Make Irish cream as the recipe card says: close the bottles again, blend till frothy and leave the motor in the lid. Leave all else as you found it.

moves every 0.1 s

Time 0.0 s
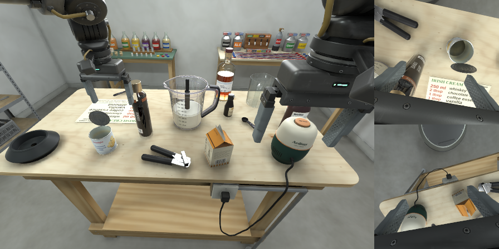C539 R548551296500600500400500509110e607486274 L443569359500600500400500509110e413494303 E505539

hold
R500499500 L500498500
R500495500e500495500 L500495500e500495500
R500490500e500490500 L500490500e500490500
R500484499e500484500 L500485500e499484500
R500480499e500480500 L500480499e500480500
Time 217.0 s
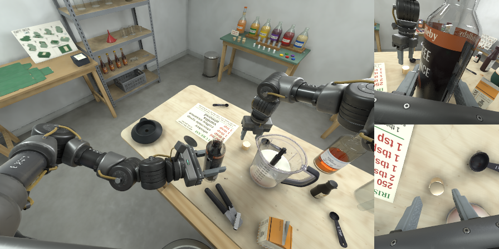C549 R575655359500600499600500491056e604560312 L530618312595517528528500404055e404597313 E505549

R500501500
R499505500
R500512499
R500521499
R500527500
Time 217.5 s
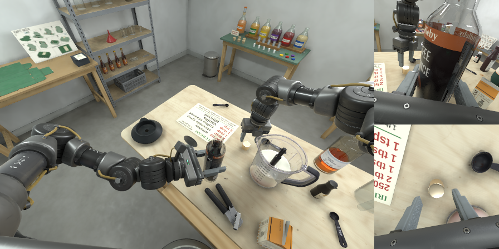C549 R575659359500600499600500491056e603563312 L530618312595517528528500404055e405597313 E505549

R500527499
R500522500
R500514500
R499509499
hold
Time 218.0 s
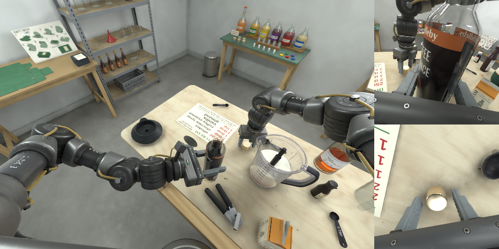C549 R575669359500600499600500491056e600570312 L530618312595517528528500404055e404597313 E505549

hold
hold
R500499500500500500492
hold
hold
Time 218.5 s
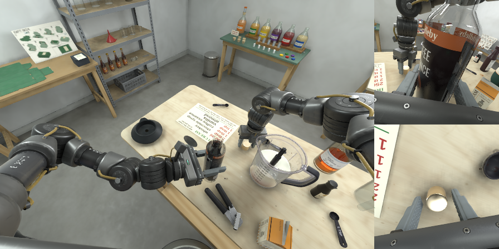C549 R575669359500600499600500491049e600570312 L530618312595517528528500404055e404597313 E505549

R500500499500500500492
hold
R500500499500500500492
hold
R500499500500500500492
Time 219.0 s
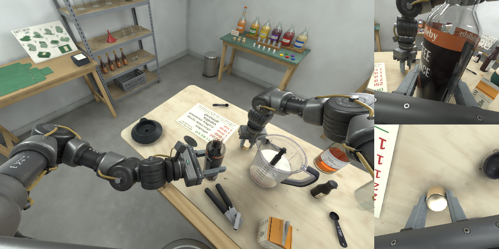C549 R575670359500600499600500491035e600570312 L530618312595517528528500404055e404597313 E505549

hold
R500500500500500500492
R500500499
hold
hold
